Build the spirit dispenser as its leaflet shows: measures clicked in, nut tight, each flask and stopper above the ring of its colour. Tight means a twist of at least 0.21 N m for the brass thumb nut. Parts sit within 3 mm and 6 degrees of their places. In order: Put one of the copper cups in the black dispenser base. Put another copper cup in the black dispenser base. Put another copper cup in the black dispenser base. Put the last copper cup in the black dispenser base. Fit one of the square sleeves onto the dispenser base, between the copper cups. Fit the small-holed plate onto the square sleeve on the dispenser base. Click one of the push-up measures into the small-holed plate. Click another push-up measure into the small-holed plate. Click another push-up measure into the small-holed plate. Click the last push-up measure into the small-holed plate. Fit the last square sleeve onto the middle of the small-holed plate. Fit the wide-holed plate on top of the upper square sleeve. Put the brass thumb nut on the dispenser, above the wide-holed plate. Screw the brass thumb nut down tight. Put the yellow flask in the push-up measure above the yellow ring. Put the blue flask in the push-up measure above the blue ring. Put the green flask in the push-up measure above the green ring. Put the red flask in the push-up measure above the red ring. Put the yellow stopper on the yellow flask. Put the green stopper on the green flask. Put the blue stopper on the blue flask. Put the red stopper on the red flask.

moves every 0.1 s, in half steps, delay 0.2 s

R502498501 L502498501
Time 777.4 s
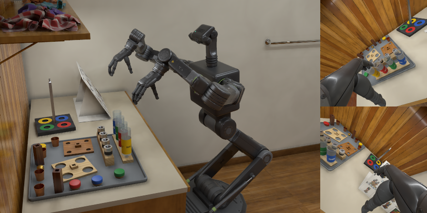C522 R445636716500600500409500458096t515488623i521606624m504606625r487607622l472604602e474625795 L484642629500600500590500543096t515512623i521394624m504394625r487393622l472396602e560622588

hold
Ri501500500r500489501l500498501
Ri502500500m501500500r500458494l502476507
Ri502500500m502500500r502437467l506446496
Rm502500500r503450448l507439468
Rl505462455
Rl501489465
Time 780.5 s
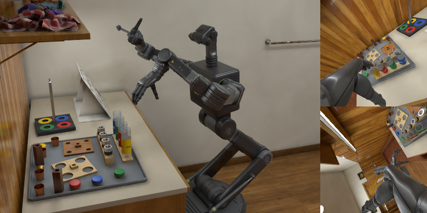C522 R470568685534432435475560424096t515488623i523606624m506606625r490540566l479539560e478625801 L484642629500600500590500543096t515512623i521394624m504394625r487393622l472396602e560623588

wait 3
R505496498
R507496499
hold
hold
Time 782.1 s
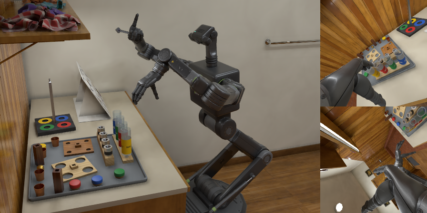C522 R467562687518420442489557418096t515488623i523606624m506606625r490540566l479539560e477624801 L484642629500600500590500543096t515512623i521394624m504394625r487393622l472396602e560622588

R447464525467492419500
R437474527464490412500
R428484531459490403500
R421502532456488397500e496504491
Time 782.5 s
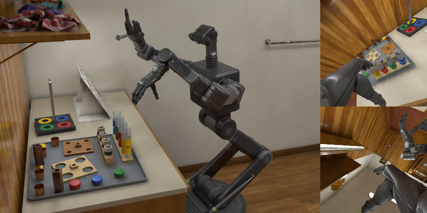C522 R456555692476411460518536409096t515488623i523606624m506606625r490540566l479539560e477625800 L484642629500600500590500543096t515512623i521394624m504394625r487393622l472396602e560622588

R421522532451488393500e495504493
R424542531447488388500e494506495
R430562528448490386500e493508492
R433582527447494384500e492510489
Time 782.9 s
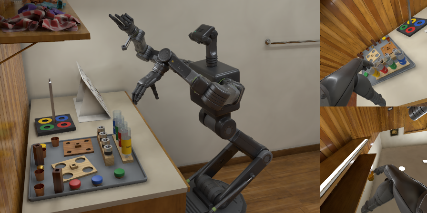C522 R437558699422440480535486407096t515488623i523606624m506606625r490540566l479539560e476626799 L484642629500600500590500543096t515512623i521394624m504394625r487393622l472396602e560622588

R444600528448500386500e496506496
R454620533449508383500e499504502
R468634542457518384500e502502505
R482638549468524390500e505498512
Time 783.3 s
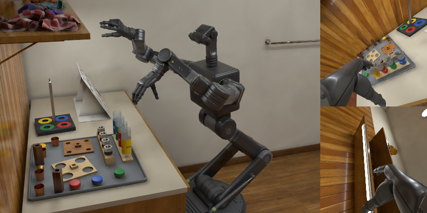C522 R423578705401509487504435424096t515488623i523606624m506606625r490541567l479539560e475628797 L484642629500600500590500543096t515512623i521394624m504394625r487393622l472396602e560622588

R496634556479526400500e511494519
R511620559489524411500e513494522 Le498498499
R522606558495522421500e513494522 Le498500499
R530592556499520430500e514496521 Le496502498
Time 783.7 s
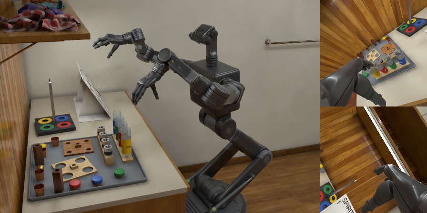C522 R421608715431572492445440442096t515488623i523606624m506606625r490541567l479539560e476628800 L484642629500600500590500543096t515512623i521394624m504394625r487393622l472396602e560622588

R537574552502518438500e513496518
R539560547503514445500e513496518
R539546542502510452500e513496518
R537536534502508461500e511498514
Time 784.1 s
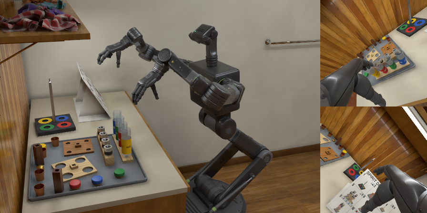C522 R429629727474597498415477453096t515488623i523606624m506606625r490541567l479539560e480627806 L484642629500600500590500543096t515512623i521394624m504394625r487393622l472396602e560623588

R531524527502506470500e508498511
R524518519502504479500e505500507
R514510512501504485500e504496504
R509504505
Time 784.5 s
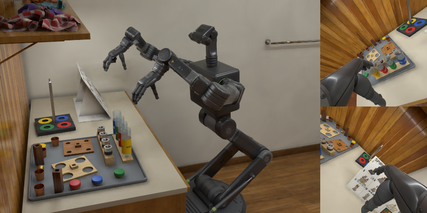C522 R435635733495600500410496457096t515488623i523606624m506606625r490541567l479539560e481627808 L484642629500600500590500543096t515512623i521394624m504394625r487393622l472396602e560622588

hold
hold
hold
hold
hold
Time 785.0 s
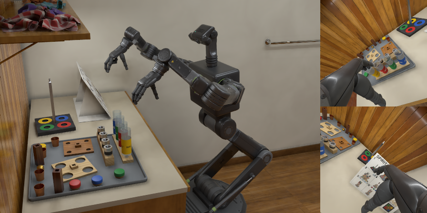C522 R437636734500600500409500458096t515488623i523606624m506606625r490541567l479539560e482627809 L484642629500600500590500543096t515512623i521394624m504394625r487393622l472396602e560622588

hold
R501496498
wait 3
B501500503
B503500511
B506501523
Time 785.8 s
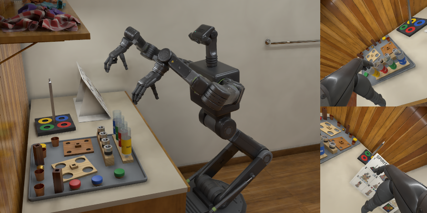C522 R437636734500600500409500458096t515488623i523606624m506606625r490541567l479539560e482626809 L484642629500600500590500543096t515512623i521394624m504394625r487393622l472396602e560622588

B510502534
B513502545
B516502555
B518503564
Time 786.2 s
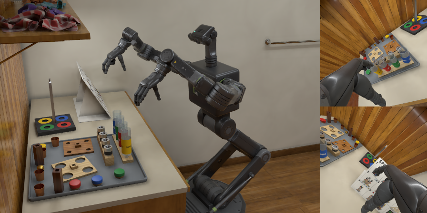C522 R434636725500600500412500453096t515488623i523606624m506606625r490541567l479539560e475627801 L487642623500600500588500548096t515512623i521394624m504394625r487393622l472396602e565622586

B520504571
B521504575
B522504581
B523504583
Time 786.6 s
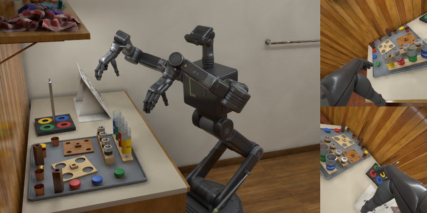C522 R429636695500600500421500438096t515488623i523606624m506606625r490541567l479539560e456627778 L498642603500600500578500562096t515512623i521394624m504394625r487393622l472396602e582622581

B523505585
B523505583
B522504580
B521504574
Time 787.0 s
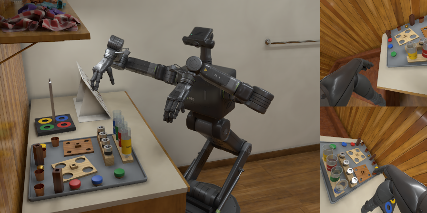C522 R430636654500600500438500422096t515488623i523606624m506606625r490541567l479539560e437626741 L519642581500600500562500579096t515512623i521394624m504394625r487393622l472396602e606622579

B520504570
B518503562
B515502553
B511502542
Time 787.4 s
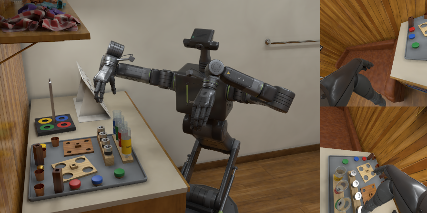C522 R440636617500600500456500410096t515488623i523606624m506606625r490541567l479539560e428626704 L543642566500600500543500590096t515512623i521394624m504394625r487393622l472396602e628622582

B508501531
B505501520
B503500509
hold
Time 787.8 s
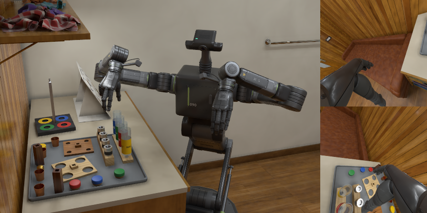C522 R451636596500600500469500405096t515488623i523606624m506606625r490541567l479539560e427626679 L560642559500600500530500595096t515512623i521394624m504394625r487393622l472396602e642622587

hold
hold
hold
R502498501
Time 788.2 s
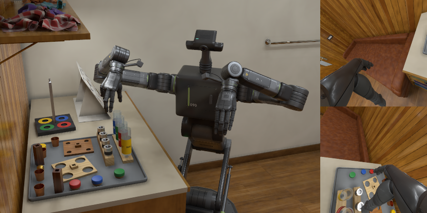C522 R451636595500600500470500405096t515488623i523606624m506606625r490541567l479539560e427626678 L560642558500600500530500596096t515512623i521394624m504394625r487393622l472396602e642622587

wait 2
E498500
E484499
E457499
E422497
E390496
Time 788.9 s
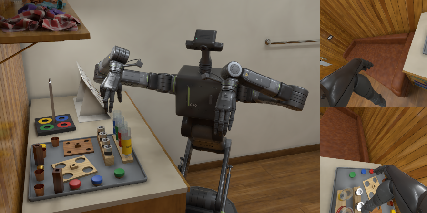C522 R451636595500600500470500405096t515488623i523606624m506606625r490541567l479539560e427627679 L560642558500600500530500596096t515512623i521394624m504394625r487393622l472396602e642622587

E365495
E352495
E352496
E366496
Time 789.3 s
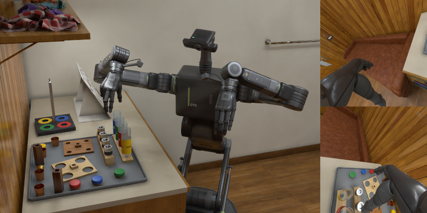C522 R451636595500600500470500405096t515488623i523606624m506606625r490541567l479539560e427627679 L560642558500600500530500596096t515512623i521394624m504394625r487393622l472396602e642622587

E392497
E427497
hold
hold
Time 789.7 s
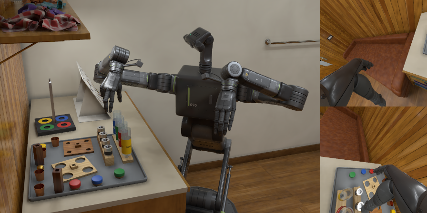C522 R451636595500600500470500405096t515488623i523606624m506606625r490541567l479539560e427627679 L560642558500600500530500596096t515512623i521394624m504394625r487393622l472396602e642622587

hold
hold
hold
hold
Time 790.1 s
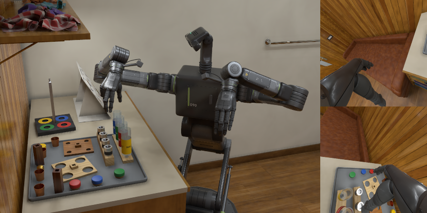C522 R451636595500600500470500405096t515488623i523606624m506606625r490541567l479539560e427627679 L560642558500600500530500596096t515512623i521394624m504394625r487393622l472396602e642622587

R500500502500502500500i500498501
R482510511501510504500t500506501i500491501m500494500
R457522520503518507500t500511501i500486501m500488500
R433534530504528511500t500511501i501488500m500488500
R414540533506534513500t500512500i501490500m500488500
R404544533508538514500t500512500i500489500m500488500
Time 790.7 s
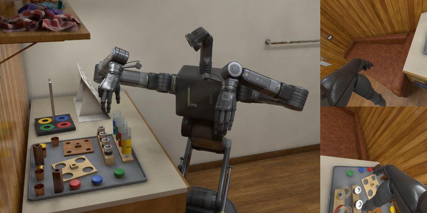C522 R445639597497600501462500408084t515496624i523593626m506598625r490541567l479539560e425629682 L560642558500600500530500596096t515512623i521394624m504394625r487393622l472396602e642622587

R403544530508538512500t500512500i500495500m500488500
R401544528508540512500t500506500i500496500m500495500
R401542528510540514500t500504500i500498500m500496500e495512517
R401540528512538512500t500510499i499493499m500495499r500500498l500500499e498506512
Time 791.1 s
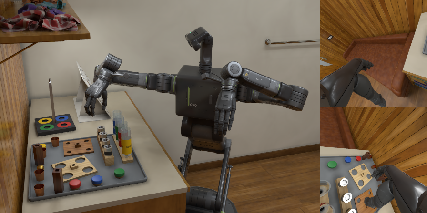C522 R428647603491599507442501419060t515509624i524583626m506584625r490541567l479539560e424632687 L560642558500600500530500596096t515512623i521394624m504394625r487393622l472396602e642622587

R403540528512538512500t500501500i500498500m500498500r500500499
R405544529512538510500t500499500
R409546530512538510500r500500501
R413548530513538508500i500501500m500501500
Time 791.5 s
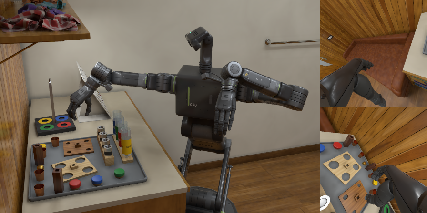C522 R407656609487597518422501437047t515517624i523578625m506579625r490540565l479539559e424634690 L560642558500600500530500596096t515512623i521394624m504394625r487393622l472396602e642622587

R418548533513538508500
R424550536513540508500
R432552538515540507500
R438556539515538505500e502506470
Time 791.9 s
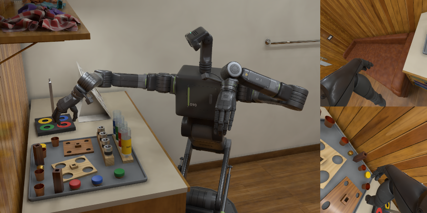C522 R389666615488595530408501460053t515513624i524581626m506581625r490540566l479539559e424637688 L560642558500600500530500596096t515512623i521394624m504394625r487393622l472396602e642622587

R444558538515538505500e504504468
R452558538513536505500e504510468
R461556531512534502500
R475546524510528500500
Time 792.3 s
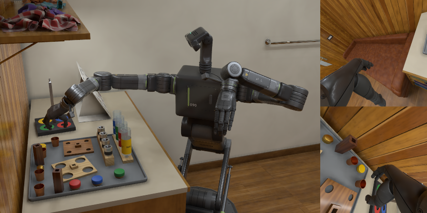C522 R376678623495590542401501487053t515513624i524581625m506581625r490540566l479539559e424638682 L560642558500600500530500596096t515512623i521394624m504394625r487393622l472396602e642623587

R487530514508520501500
R497514506
R502504502
R504498501500500500500
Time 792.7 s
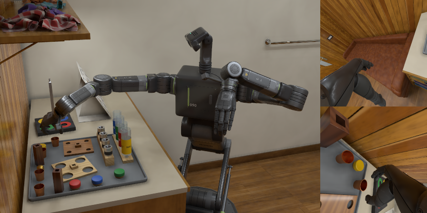C522 R370688628504587549400500507053t515513624i524581625m506581625r490540566l479539559e425641675 L560642558500600500530500596096t515512623i521394624m504394625r487393622l472396602e642623587

hold
R502498500
hold
hold
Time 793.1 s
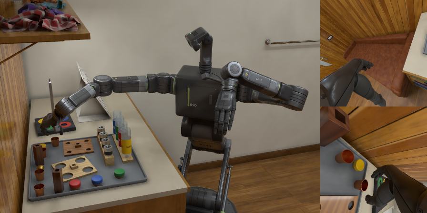C522 R370689629504587550400500508053t515513624i524581625m506581625r490540566l479539559e426642675 L560642558500600500530500596096t515512623i521394624m504394625r487393622l472396602e642623587

hold
R502512500t500503500i500499500m500499500
R500526500t500509499i500496499m500496499r500500498l500500499
R500536500t500504500i500498500m500498500r499500500l500500501
R500534502t500498500l500500501
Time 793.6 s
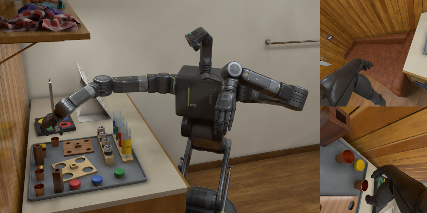C522 R370690628504587550400500508052t515513624i524581625m506581625r490540566l479539559e426642675 L560642558500600500530500596096t515512623i521394624m504394625r487393622l472396602e642623587

R502528502i500501501m500501501r500500501
R504520503i500501500m500501500
R504510501
hold
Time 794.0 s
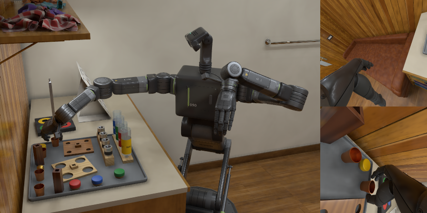C522 R369697628504587550400500508048t515515624i524579626m506579625r490540566l478539560e426645674 L560642558500600500530500596096t515512623i521394624m504394625r487393622l472396602e642623587

hold
hold
Rt500505500i500495500m500495500
hold
Rt500505500i500495500m500495500
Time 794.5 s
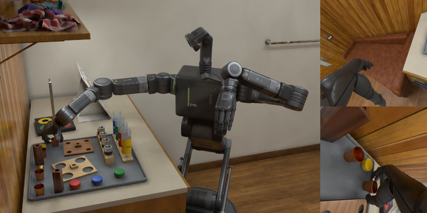C522 R369699628504587550400500508050t515514624i524579625m506579625r490540566l478539560e426645674 L560642558500600500530500596096t515512623i521394624m504394625r487393622l472396602e642623587

Rt500504500i500495500m500495500
Rt500504500i500495500m500495500
Ri500495500m500495500
Rt500504500i500495500m500495500
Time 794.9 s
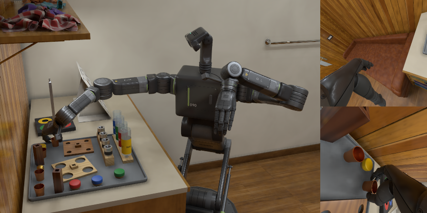C522 R369699628504587550400500508037t515520624i524572625m506572625r490540566l478539560e426645674 L560642558500600500530500596096t515512623i521394624m504394625r487393622l472396602e642623587

Rt500499500i500495500m501500500
Rt500502500i500499500m500499500
Rt501508499i499497499m500497499r500500498l500500498
Rt501515497i499495498m500494498r500500497l501500497
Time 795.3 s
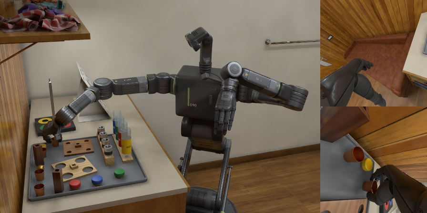C522 R369699628504587550400500508033t515520624i524568626m506569625r490540566l478539560e426645674 L560642558500600500530500596096t515512623i521394624m504394625r487393622l472396602e642623587

Rt501515497m500494498
Rt501515497i499492499m500492498r500500497l501501497
Rr500500497
Ri499492498r500500497l500500498
Rr500500497l500500498
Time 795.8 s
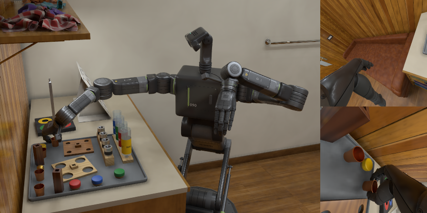C522 R369699628504587550400500508030t515523624i524568625m507569625r490540563l479539557e426645674 L560642558500600500530500596096t515512623i521394624m504394625r487393622l472396602e642623587

hold
R502492502r500501497l500501498
R502468502
R500444512500502500500
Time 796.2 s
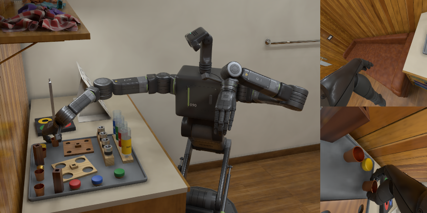C522 R369699628504587550400500508030t515523624i524568625m507568626r490540559l479540554e426645674 L560642558500600500530500596096t515512623i521394624m504394625r487393622l472396602e642623587

R488436544500508500500r499501498l500501498
R471446580500512500500
R453462599500514500500
R442474603500514500500r500502499
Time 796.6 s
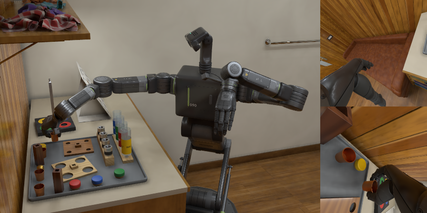C522 R368691631505587550401500510030t515523624i524568625m507568626r490541557l478541552e425643677 L560642558500600500530500596096t515512623i521394624m504394625r487393622l472396602e642623587

R434482602500514500500e497492538
R432486599500514502500e496492524
R432490599500516502500
R436494600500514502500
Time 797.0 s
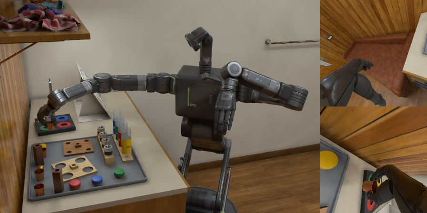C522 R357686651510587549402501520030t515523624i524568625m507568626r490543556l478542551e424641687 L560642558500600500530500596096t515512623i521394624m504394625r487393622l472396602e642623587

R441500605500512502500
R447504608500510502500
R457512608500508500500
R467516598500506500500
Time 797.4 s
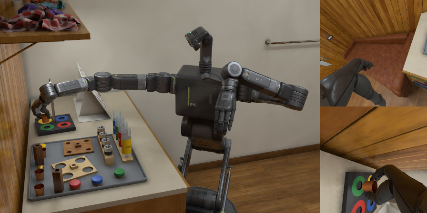C522 R344685671515587547404500529030t515523624i524568625m507568626r490543555l478542551e424641690 L560642558500600500530500596096t515512623i521394624m504394625r487393622l472396602e642622587

R479520577
R490518551
R498512524
hold
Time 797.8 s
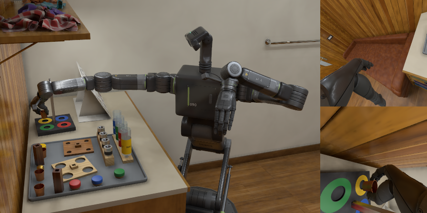C522 R337689691518587546406501534030t515523624i524568625m507568626r490543555l478542551e423643693 L560642558500600500530500596096t515512623i521394624m504394625r487393622l472396602e642622587

R504500501
hold
hold
hold
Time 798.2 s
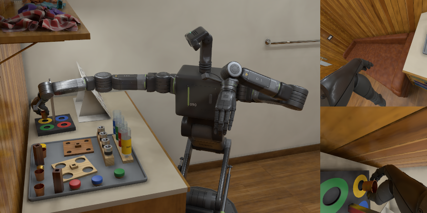C522 R336691694517587546406500534030t515523624i524568625m507568626r490543555l478542551e423644695 L560642558500600500530500596096t515512623i521394624m504394625r487393622l472396602e642622587

R502502500500500502500
R502508498
R502512498
R502512500
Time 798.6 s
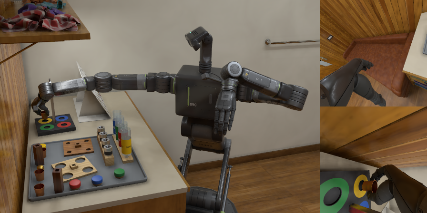C522 R336692694517587546406500534030t515523624i524568625m507568626r490543555l478542551e423644695 L560642558500600500530500596096t515512623i521394624m504394625r487393622l472396602e642622587

R502512500
R504512501
R504510501
R504508501
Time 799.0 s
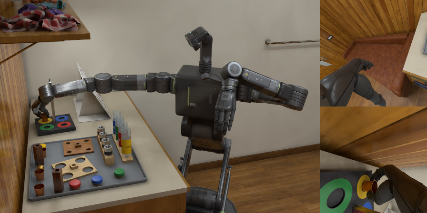C522 R336695693517587546406500534030t515523624i524568625m507568626r490543555l478542551e423645695 L560642558500600500530500596096t515512623i521394624m504394625r487393622l472396602e642622587

R502506498
hold
hold
hold
